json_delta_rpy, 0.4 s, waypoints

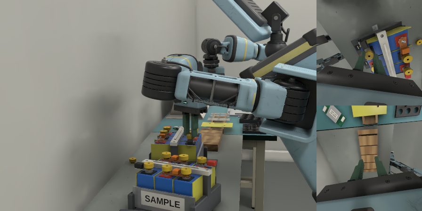R 455 -398 201, 0 1 -100, -95 -32 0, 32. L 405 55 145, 0 0 -100, 91 -42 0, 24. Base. Camera -34 1432 511, 37 -91 -18, -93 -37 -2

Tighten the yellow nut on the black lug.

{"right": {"position": {"x": 1.0, "y": 0.3, "z": -0.5}, "rotation": {"roll": -0.2, "pitch": 0.2, "yaw": -0.8}}, "left": {"position": {"x": 0.1, "y": 0.1, "z": -2.0}, "rotation": {"roll": 0.0, "pitch": 0.0, "yaw": -14.2}, "grip": 0.00}, "base": {"forward": -0.1, "left": -0.2, "turn_left": 0.0}}
